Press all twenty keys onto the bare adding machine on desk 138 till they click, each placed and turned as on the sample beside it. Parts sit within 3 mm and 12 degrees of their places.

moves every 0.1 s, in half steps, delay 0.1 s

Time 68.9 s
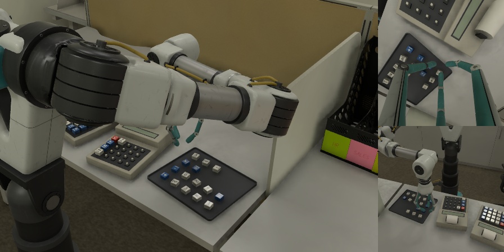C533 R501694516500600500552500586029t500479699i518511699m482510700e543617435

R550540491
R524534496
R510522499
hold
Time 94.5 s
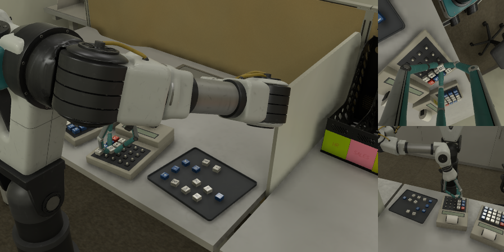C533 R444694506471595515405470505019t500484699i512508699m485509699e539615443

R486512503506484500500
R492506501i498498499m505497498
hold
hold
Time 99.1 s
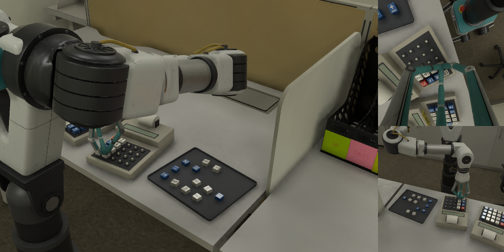C533 R441696508500600500400500499000t500494699i506503699m495503699e521610466

R515482488t500495500i503503500m497501500
R534480477500510500500t500488500i510506500m489506500
R560482464500518500500t500486501i512507501m487507501
R583486452500528500500e575486431
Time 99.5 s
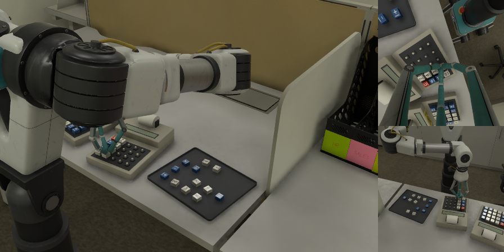C533 R444694505500600500400500502015t500485699i512507699m489507699e526608462

R602490441500536500500m496502500e586486413
R613492435499540498500i501501500
R616496432499542498500
R617498434499542498500
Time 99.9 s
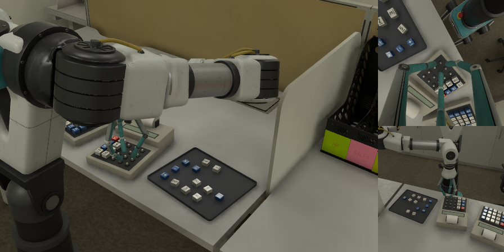C533 R463692495500600501403500523029t500479700i518510700m482510699e541606445

R617502434500542500500
R615506434498542501500
R615508434498542501500
R613512435499542498500e544482366
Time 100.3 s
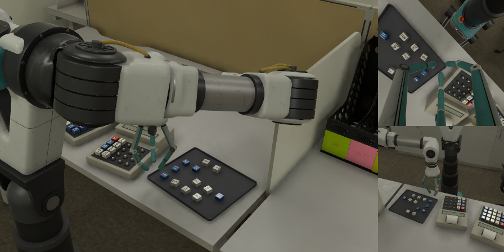C533 R483693484500600501412499547029t500479700i518510700m482510699e553605422

R611516436499540498500
R600522442499538498500
R583528452500532500500
R558528467500522500500
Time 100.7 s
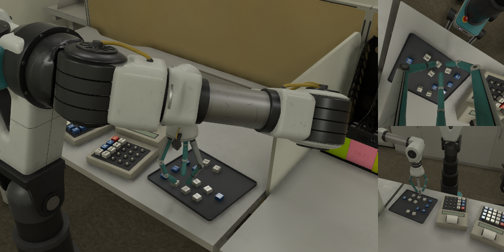C533 R502696473500600500426500567029t500479700i518510700m482510699e558603401

R533526480499512498500
R514518491499506498500
hold
hold
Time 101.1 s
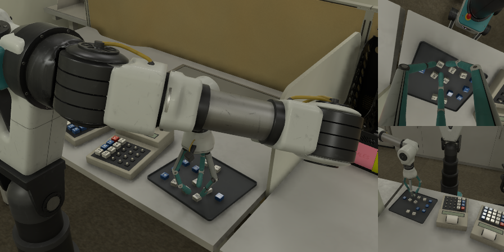C533 R509700469500600500431500573029t500479700i518510700m482510699e558604396

hold
R496506499
R496514499
R496520499
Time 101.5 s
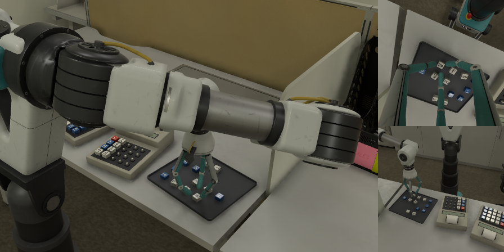C533 R508702469500600500431500573029t500479700i518510700m482510699e557604397

R498520501t500503500i497498500m502499500
R498516501t500505500i495497500m504498500
Rt500505500m504498500
R497504499t500504500i496498500m504498500
